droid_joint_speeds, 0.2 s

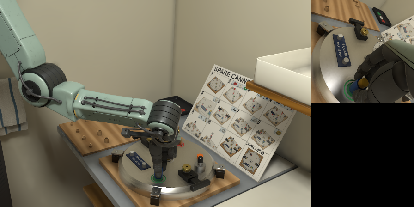R joints 101 23 68 36 -98 -99, 96 -502 93, -1 1 -100, 100 2 -1, 16, tips 19 38 148, 31 74 150, 7 72 150, -13 50 70. Torso joints 800. Base. Camera -766 -605 696, 90 13 -41, 15 -99 3

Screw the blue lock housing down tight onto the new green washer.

[0.08, -0.56, 0.82, 0.01, 0.74, 1.43, 0.99, 0.000, 0.000, 0.000, 0.000, 0.000, 0.000, 0.000, 0.000, 0.000, 0.000, 0.004, -0.008, 0.000, 0.000, 0.000, 0.00]
